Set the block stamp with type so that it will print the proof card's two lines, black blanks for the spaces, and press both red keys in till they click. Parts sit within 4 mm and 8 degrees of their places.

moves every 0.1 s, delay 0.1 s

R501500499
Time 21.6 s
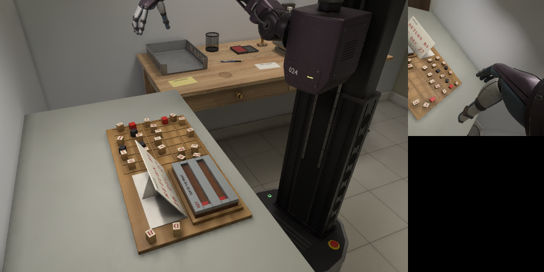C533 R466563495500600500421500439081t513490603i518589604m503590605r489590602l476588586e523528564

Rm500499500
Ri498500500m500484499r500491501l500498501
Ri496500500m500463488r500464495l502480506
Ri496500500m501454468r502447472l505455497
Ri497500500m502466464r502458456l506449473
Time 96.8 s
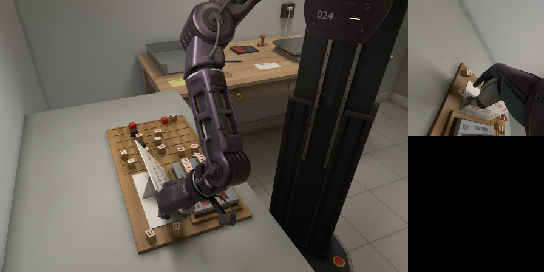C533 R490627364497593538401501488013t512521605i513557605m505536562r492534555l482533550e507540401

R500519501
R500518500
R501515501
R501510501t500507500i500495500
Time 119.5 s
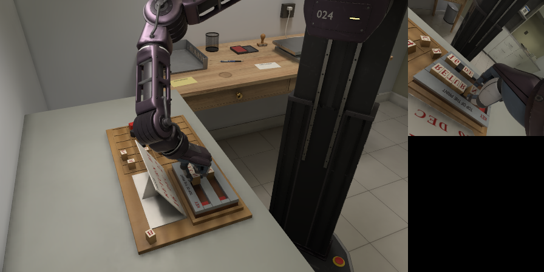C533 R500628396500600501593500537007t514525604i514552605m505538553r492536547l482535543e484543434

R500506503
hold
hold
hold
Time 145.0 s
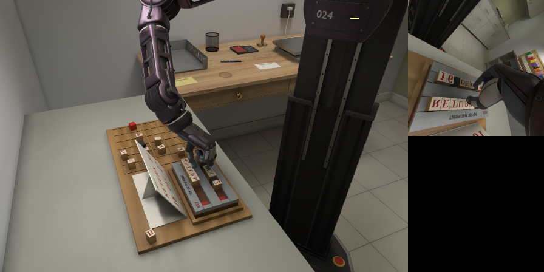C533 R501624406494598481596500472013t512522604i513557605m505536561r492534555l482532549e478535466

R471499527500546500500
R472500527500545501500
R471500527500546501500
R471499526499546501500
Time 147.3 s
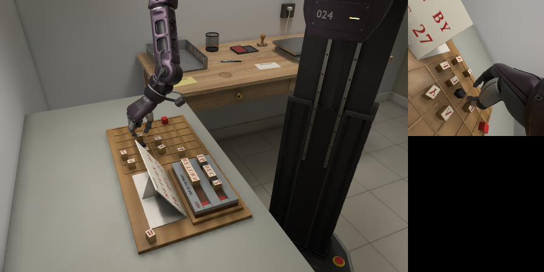C533 R457627445488598517419500441013t512522604i513557605m505536562r492533555l482532550e481526487

hold
hold
R501507500
R501514500
R501520500
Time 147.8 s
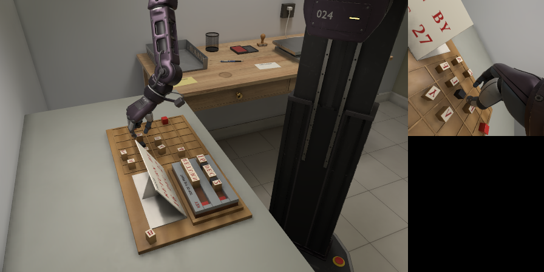C533 R457628445488598517419500441013t512522604i513557605m505536562r492533555l482532550e480527485

R501519499
R501515499
R501510500t500503500i500496500
R501506500
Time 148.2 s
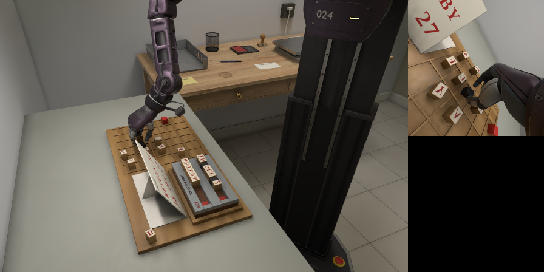C533 R457635445488598517419500441012t512522604i513557605m505536562r492533555l482532550e480532481

R501503500t500503500i500496500
Rt500503500i500496500
Ri500496500
Rt500503500i500496500
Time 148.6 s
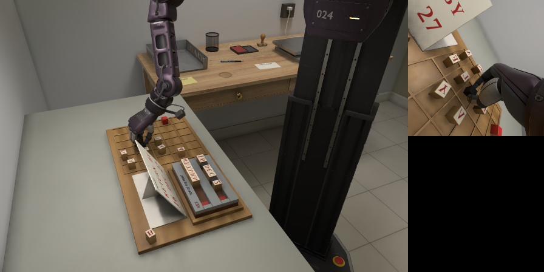C533 R457636445488598517419500441006t512525604i513552606m506536562r492533555l482532550e480533481

Ri500497499
Rt501509497i502490496m500501498r500501498l500501499
R501497500t502515495i503484494m500500497r500500497l500500498
R501493500t502516494i503485494
R501485499t502517494i503484494m500500497r500500498l501500498
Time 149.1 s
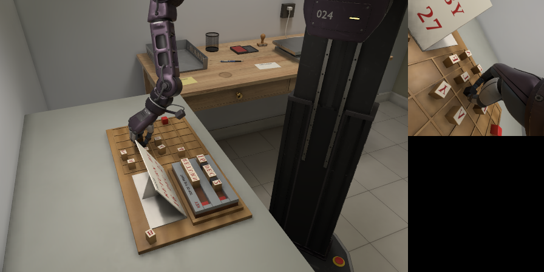C533 R457636445488598517419500441004t513527604i514550605m506536560r492534553l482533548e480532482

R501477500i502484494r500500498l501501498
R505472494500496500500m500500497r500500498
R513472485500489500500r500500498l500500498
R525474470500480500500
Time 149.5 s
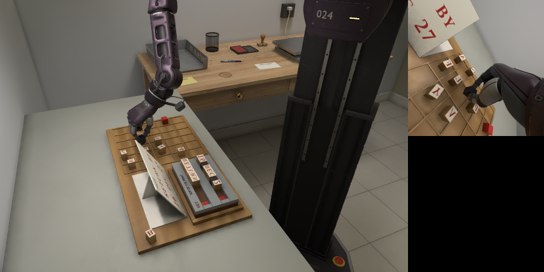C533 R458627444488598516421500439004t512527604i514550605m506537556r492534551l483533546e481526487

R536476458500472500500m500500498r499500498l500500498
R543483449500466500500
R546491446500464500500e493505478
R546498446500463500500m500501498r500501499l500501499
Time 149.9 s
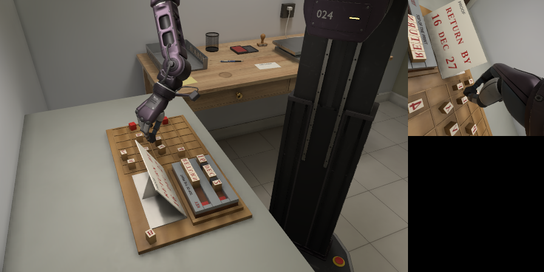C533 R472619427482598510450500413004t512527604i513550605m506537554r492533549l482533544e480525484

R545499446500463500500
R545501447500463500500
R546503447500464500500e493507452
R543506451500466499500
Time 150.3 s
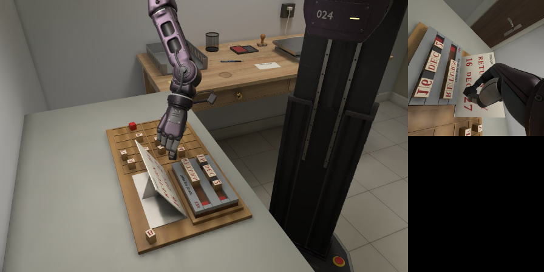C533 R489619406479598501498500400004t512527604i513550605m506537553r492534548l482534543e477529469

R538509455500470499500r500501499l500501499
R528509467500477500500
R517506480500486500500
R508502492500494500500
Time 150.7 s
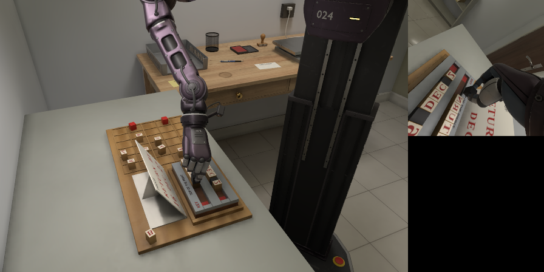C533 R502622389480598493534501406004t512527604i513550605m506538553r492535547l482535543e476531452

hold
R502500500
hold
Rt504516495r500501500
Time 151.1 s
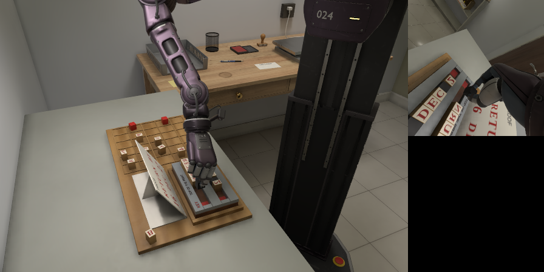C533 R503623388480598493537501407004t512527604i513550605m506538553r492535547l482535542e477531451

R501501500
R501506500
R502512499499501500500
R502516499
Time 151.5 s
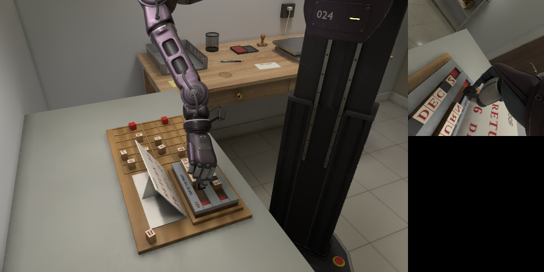C533 R503624388481598493537500407004t514527604i513550605m506537553r492536547l482535542e477534451

R501515500
R500511500t501516494
R501507500
hold
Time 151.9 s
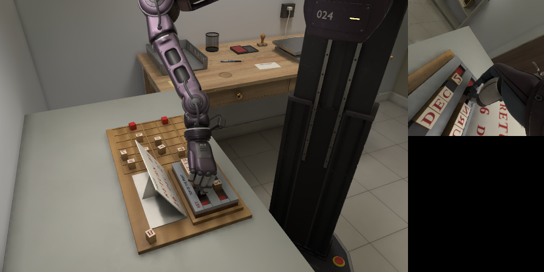C533 R503630388481598492536500407004t514527604i513550605m506537553r492536547l482535542e479538451

hold
hold
hold
hold
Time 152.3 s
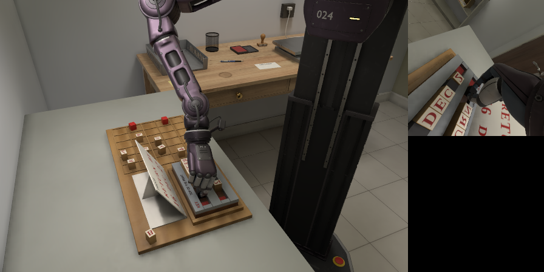C533 R503630388480598492536500407004t514527604i513550605m506537553r492536547l482535542e479538451

R502499501
hold
hold
hold
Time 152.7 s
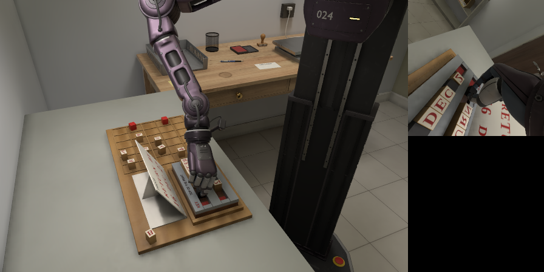C533 R503630388480598492536500407004t513527604i513551605m506537553r492536547l482535542e479538451

R501500500t500508497i501491497
R501501500t501500500i500499500
Rt500498500i500502500
Rt501497500i500504500
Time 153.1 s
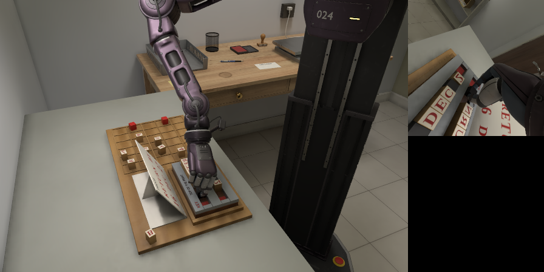C533 R503630388480598492536500407007t513525604i513552605m506537553r492536547l482535542e479538451

R501498500t500497500i500504500
R501495500
R501487500i500502500m500499504r500499504l500499503
R501482498500502500500t500499500i500502500m500498506r500499503
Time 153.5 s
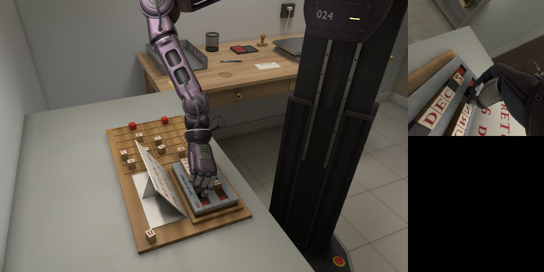C533 R504629388481598492536500407011t513523604i513556605m506537554r492536548l482535543e478537452

R503483485500509501500m500499506r500498506l500498505e499491487
R505489471500517502500m500500502r500500503l500499502e504500473
R500495457499529504500m500500502r500500503l501498503e510509461
R491498451499538505500r500500503l501500503
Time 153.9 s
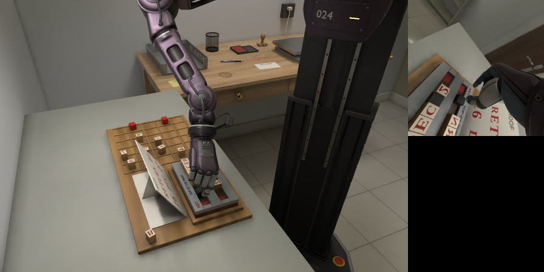C533 R504624379477597496516500401012t513522604i513557605m506536559r492535553l482533547e479536443

R482500453500543506500m500500502l500500501
R475500459501544506500m500500502l500500501
R467500467502544506500l500500501e523512460
R461500473502543506500m499501501e524510463
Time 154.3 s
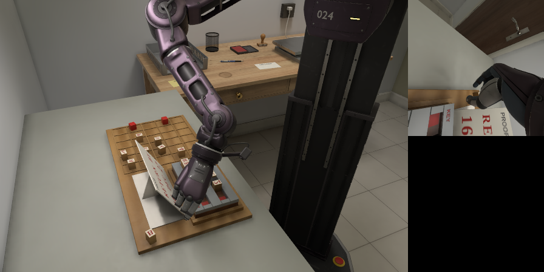C533 R494624363473595513459500409012t513522604i513557605m506536561r492534555l482533550e487542427

R458503482503539506500e523510469
R460508491503533504500m500501501e522512476
R469507498502522503500
R479504503501513502500
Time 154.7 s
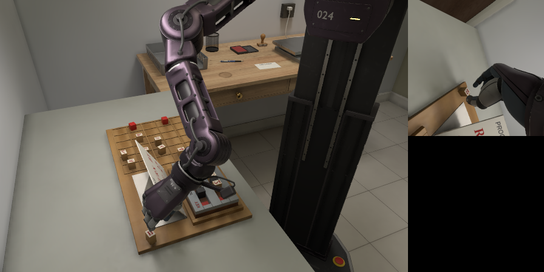C533 R479626359477593528423501436012t513522604i513557606m505537562r492534555l482533550e495545417

R490501504
R497500502
hold
hold
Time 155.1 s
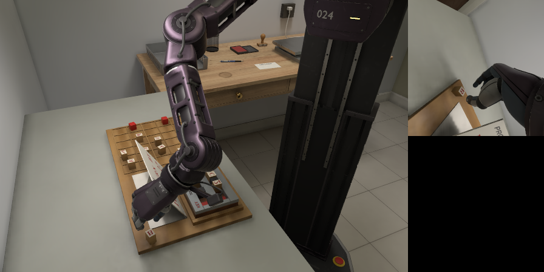C533 R476627360478593530420500439013t513522604i513557606m506537562r492534555l482533550e495546416

hold
R501507500
R501515500500499501500
R501519500
R501518500
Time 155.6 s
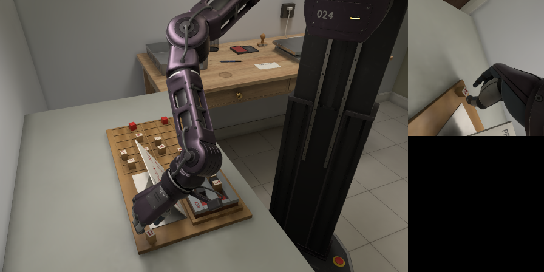C533 R476631360477593530421500439013t513522604i513557606m506537562r492534555l482533550e498549416

R501514500
R501511501t500504501i500495500
R501506500
Rt500504500i500494500
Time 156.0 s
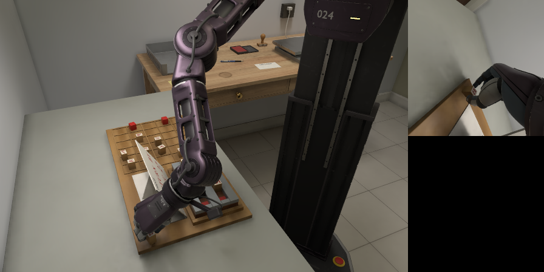C533 R476636360477593529421500439008t513525605i513554606m506537562r492534555l482533550e501553415

Rt499504500i500496500
Rt500507498i501493498
Rt501513496i502487496m500500497r500500497l500500498
Rt502519493i503482493l501500498
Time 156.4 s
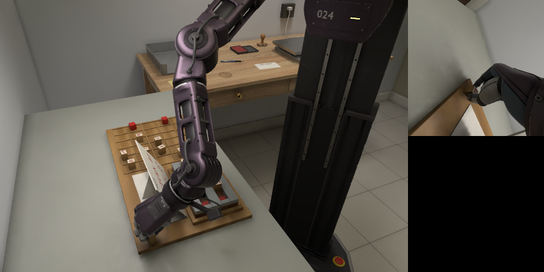C533 R476636359477593529421500439004t513527605i513551606m506537562r492534555l482533550e502553414

Rt502518493i503483493
R501497500t502518494i503482493m500500497r500500498l501500498
R501492500r500500498
R501479500m500500497r500500498l500500498
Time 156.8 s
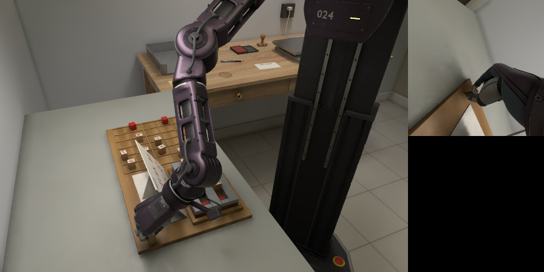C533 R476635359477593529421500439004t513528604i513551605m506537558r492534552l483533547e501552415

R501460500e476474507
R505454497t502518493m500500497r500500498l500500498e477469506
R513462493
R527474494501495500500
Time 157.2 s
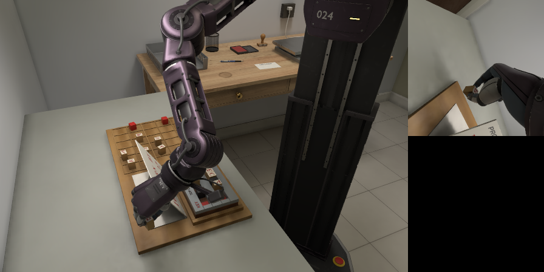C533 R478621358476593529421499439004t513528604i513551605m506537555r492534550l482533545e494543416

R543480500501488500500m500501498r499501498l500501499e494481496
R544486519500480500500e486473503
R533493544500476500500e475474523
R517500564501474499500e468486547
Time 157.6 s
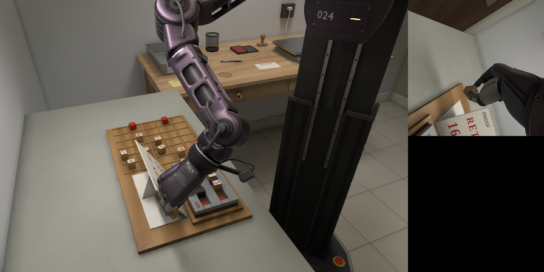C533 R492615364470592523437499422004t513528604i513551605m506538553r491535548l482534544e488534419

R507504571501474499500r500501499l500501499
R501506572501475499500e473500572
R499506571500476499500e480505584
R496506569500478500500e488504591
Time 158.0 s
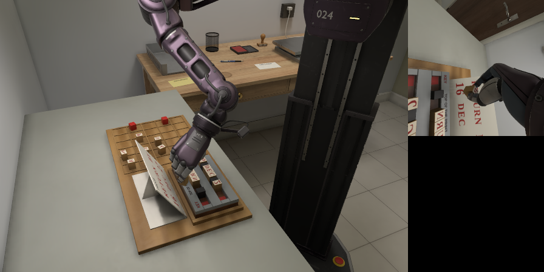C533 R493617391465593512467500406004t513528604i513551605m506538553r491536547l482535543e478534446

R493506569500478500500e496496592
R491508568500478500500e503487583
R490509567500479500500e509481576
R490511567500479500500
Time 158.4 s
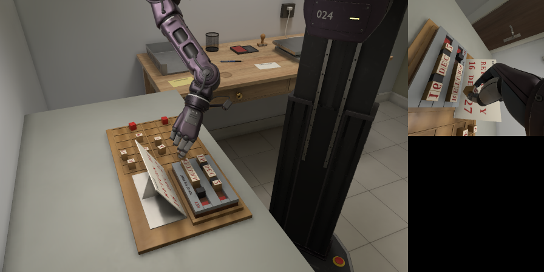C533 R490620417463593501496499400004t513528604i513551605m506538553r491536547l482535543e479531478

R488512567500479500500
R489515561500481500500
R490518553501484500500
R494518537501488500500
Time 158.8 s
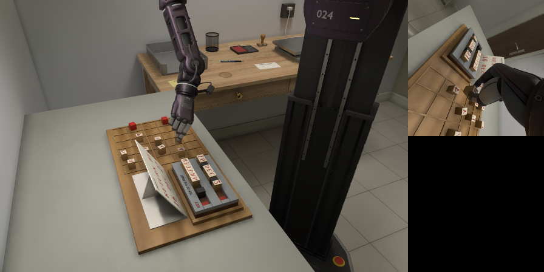C533 R486625441463593491521499402004t513528604i513551605m506538553r491536547l482535543e484524494

R497514519
R500512505
R501514500500499500500
R501516499
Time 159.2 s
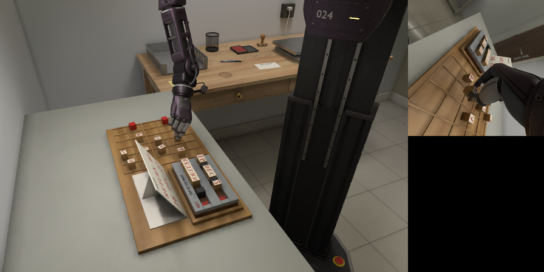C533 R485631447464593490527500404004t513528604i513551605m506538553r491536547l482535543e484527493

R501515498
R501512498
R501508499
R500505499
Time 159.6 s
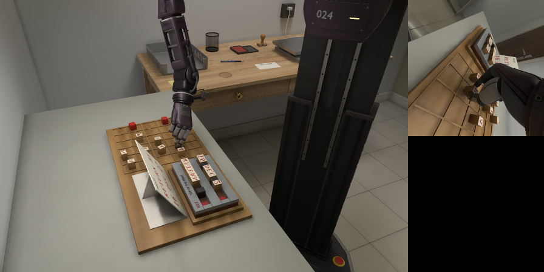C533 R485636447464593490527500404004t513528604i513551605m506538553r491536547l482535543e483531490

hold
hold
Rt502513496i503486495
R501501499t501505499i501495499
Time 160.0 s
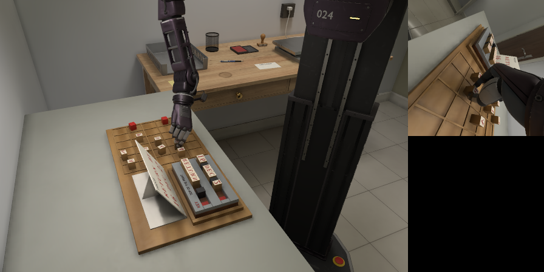C533 R485637447464593489527499404004t513528604i513551605m506538553r491536547l482535543e483531489

Rt500499500i500501500
Rt500497500i499503500
R500499499t500496500i499505500
R500495499t500495500i499505500m500498503r500500503l500500501
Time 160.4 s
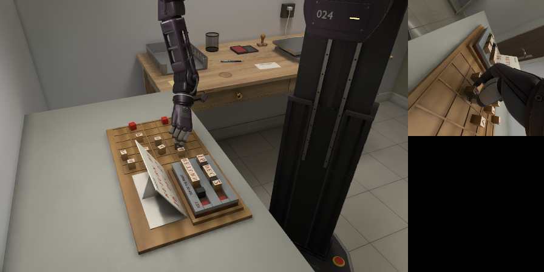C533 R485637447464593490527500404009t513524605i513554606m506538553r491536547l482535543e483532489

R501487499t500497500m500499503r500499503l500498505
R501481499500502500500t500497500i500503500m500499506r500498506l500499503
R501477499500508498500t500498500r500499504
R500477499501517496500r500500503l501499502
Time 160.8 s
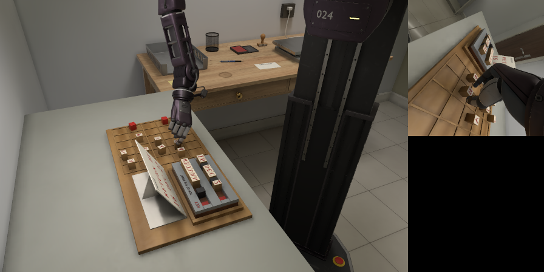C533 R485631447464593491523500403015t512521605i512559606m506536558r492534553l481534546e484526493

R500484498501529493500m500500502r500500502l501499503
R499493497500538491500
R499499498499542490500m499500502r500500501
R498500499497543490500r500500501l500500501
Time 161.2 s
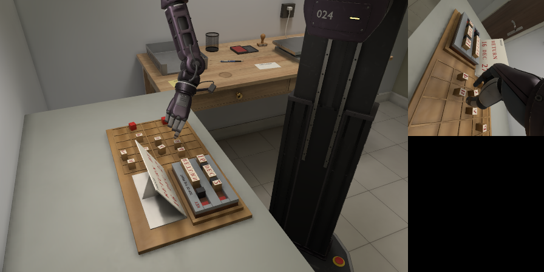C533 R485627447474597505478499402015t512520605i513559606m506536560r492534555l482533549e484525494

R498500500496544490500m500500502
R498499501495543491500
R499499501493544492500
R499500501492543494500e497508490
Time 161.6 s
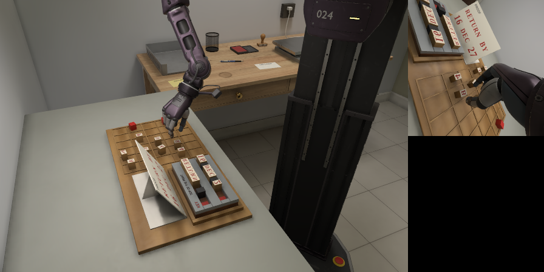C533 R484627447492599508427499431015t512520605i513559606m506536562r492534555l482532550e483528492

R500500501493538495500
R499500501494531497500
R500500501496522498500
R500500500497512499500
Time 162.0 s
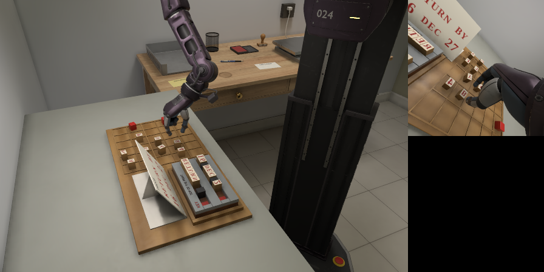C533 R484627448499600501405500469015t512520605i513559606m506536562r492534555l482532550e483530489

hold
R501499499500501500500
R501499499
hold
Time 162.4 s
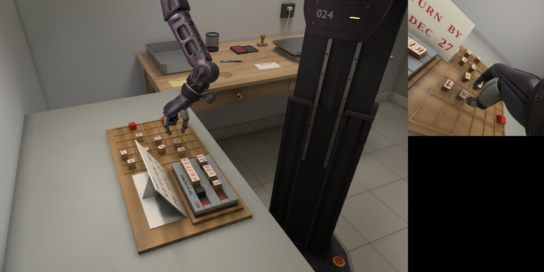C533 R484627448500600500404500474015t512520605i513559606m506536562r492534555l482532550e483531489

hold
hold
hold
R500500499
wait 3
R502507498499500500500
R503514497
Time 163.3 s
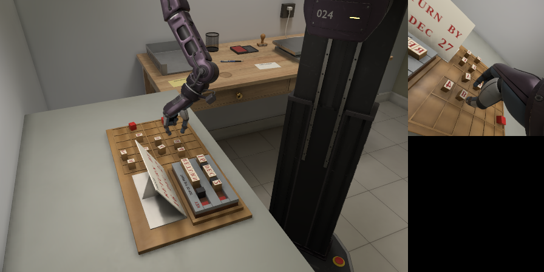C533 R484627447500600500404500473015t512520605i513559606m506536562r492534555l482532550e483531488

R502519496
R501517497
R501514498
R501510500t500506500i500493500
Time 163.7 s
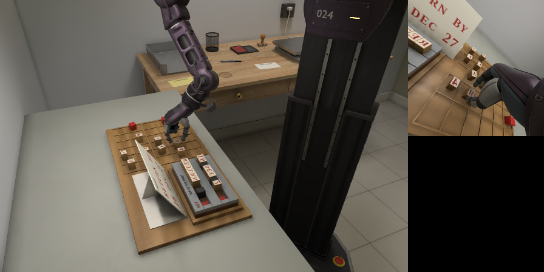C533 R484634446500600499404500473015t512520605i513559606m506536562r492534555l482532550e483536485

R501506499
Ri500493500
R501501499t500501499i500496499
Rt501508498i502490497m500500499r500500499l500500499
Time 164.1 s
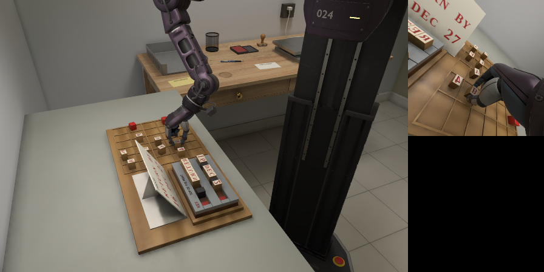C533 R484636446500600499404500474009t512524605i513554606m506536562r492534555l482532550e483538484

Rt502515495i503485494m500500497r500500497l501500498
Rt502519494i503483493
Rm500500497l501501498
R500497500m500500497r500500498l501500498
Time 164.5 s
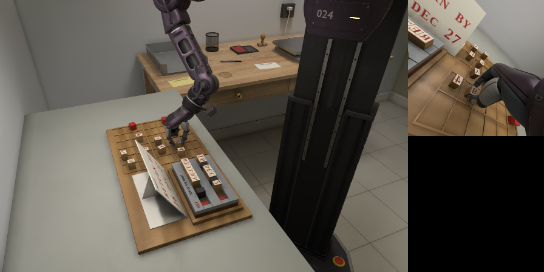C533 R484636446500600499404500473007t512525604i513552605m506536559r492534553l483533548e483538484

R500492500r500500498l500500498
R501484499t502519494m500500497r500500498l500500498
R501477499
R502472496500496500500m500500497r500500498l500500498
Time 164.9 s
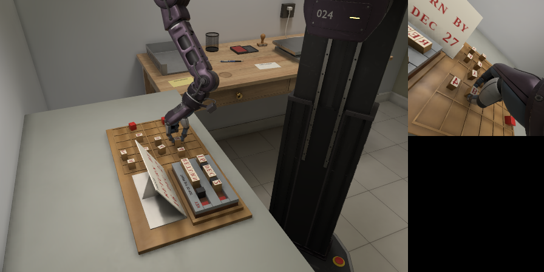C533 R484631446500600499404500473007t512525604i513552605m506536556r492534551l482533545e483534486

R504472491500487500500
R506478483500475500500
R508487475500464500500i503483494m500501499r500501498l500501499
R510494470500457499500
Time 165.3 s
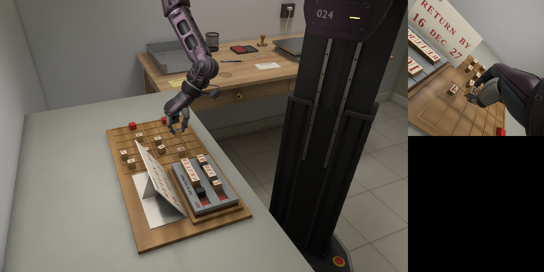C533 R486622441500600500415500447007t512525604i513552605m506537554r492534549l482533544e483527491

R511497469500454499500
R511499469500453500500
R511500468500453500500e495498490
R511500468500453500500e493500484
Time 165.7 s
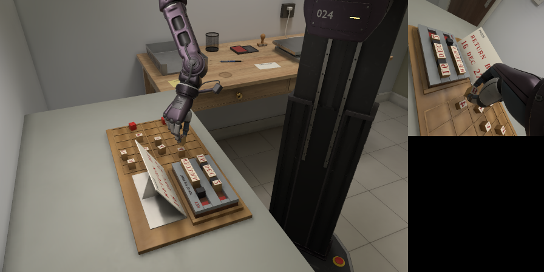C533 R490622429500600500463500407007t512525604i513552605m506537553r492535548l482534543e482526490

R511500468500453499500e490499476
R512500468500454499500e487496464
R512499467499454499500
R511498467499453500500
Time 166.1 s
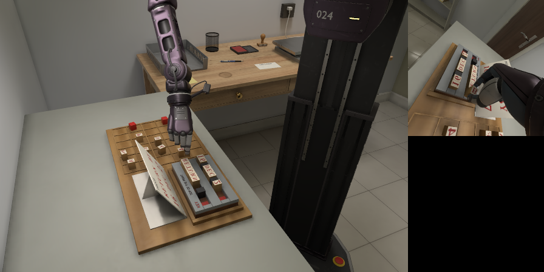C533 R494622417501600500524500403007t512525604i513552605m506537553r492535548l482534543e477525476

R510499468500453500500
R510499468500453501500e497497439
R511499469500454500500e502505450
R512500470501453500500e506514457
